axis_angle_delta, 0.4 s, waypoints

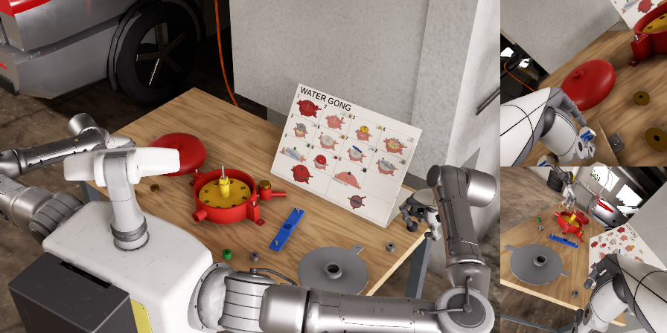R 613 -399 174, 0 0 -100, 39 92 0, 24, tips 15 23 122, 17 78 124, 7 47 80, -11 44 72. L 580 541 32, 0 0 -100, -98 17 0, 18, tips 15 -27 134, 16 -74 136, 7 -47 80, -11 -43 71. Base. Camera -535 -661 1273, 66 43 -62, 52 -85 -3

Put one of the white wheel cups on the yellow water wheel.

right position: 0.0 0.0 0.0; rotation: -0.38 0.92 -0.05 0.1; thumb: -0.1 0.0 0.0; index: 0.0 0.0 0.0; middle: 0.0 0.0 0.0; ring: 0.0 0.0 0.0
left position: 0.0 0.0 0.0; rotation: 0.66 -0.75 0.06 0.1; gripper: 0.9; thumb: 0.1 -0.6 0.0; index: 0.0 0.6 0.0; middle: 0.0 0.0 0.0; ring: 0.0 0.0 0.0
base: 0.0 0.0 0.0
